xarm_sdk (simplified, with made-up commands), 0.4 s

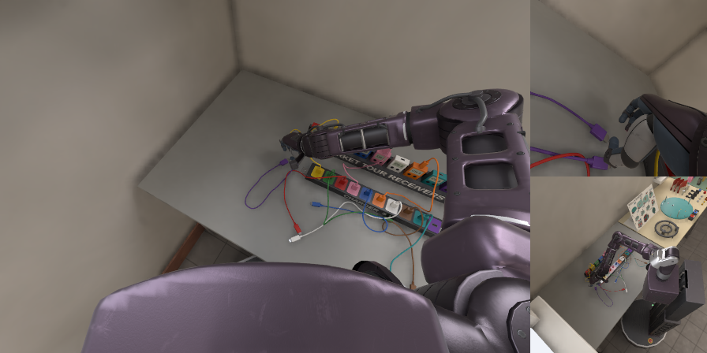R 498 -79 838, 2 2 -100, 85 52 3, 15, tips 14 20 91, 14 59 92, 6 36 62, -8 34 56, -18 33 50. Base. Head 0 63. Camera 114 -2 1433, 45 0 -89, 0 -100 0
arm.set_servo_cartesian([497.7, -79.3, 837.8, 178.4, -0.3, 121.6])
arm.set_gripper_position(163)
arm.move_thumb(14.3, 19.6, 90.6)
arm.move_index(14.1, 59.1, 91.6)
arm.move_middle(5.5, 36.2, 61.9)
arm.move_ring(-8.2, 34.0, 55.6)
arm.move_little(-18.0, 33.1, 49.6)
base.move(0.0, 0.0, 0.0)
head.move(0.0, 63.0)

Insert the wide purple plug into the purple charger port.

arm.set_servo_cartesian([488.5, -66.3, 811.7, 178.7, 0.0, 121.1])
arm.set_gripper_position(164)
arm.move_thumb(13.9, 20.1, 90.7)
arm.move_index(14.1, 59.2, 91.6)
arm.move_middle(5.6, 36.5, 61.2)
arm.move_little(-17.8, 33.1, 49.6)
base.move(0.3, 0.1, 0.0)
head.move(0.1, 62.9)
